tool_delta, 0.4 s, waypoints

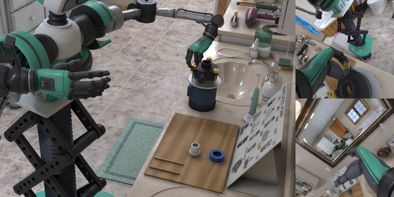R -127 492 963, 74 4 67, 67 -6 -74, 96, tips 15 -12 123, 21 106 124, 4 106 125, -13 107 122, -28 104 102. L 241 849 1736, -2 100 1, 80 1 60, 17, tips 15 -31 124, 25 -62 125, 6 -63 125, -10 -43 56, -22 -42 51. Base. Camera 1077, 2 51 86, 100 -4 0

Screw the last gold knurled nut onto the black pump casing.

R500499500 L501500499499500491487t500500500i500500500r500500500l500500500 B500500500
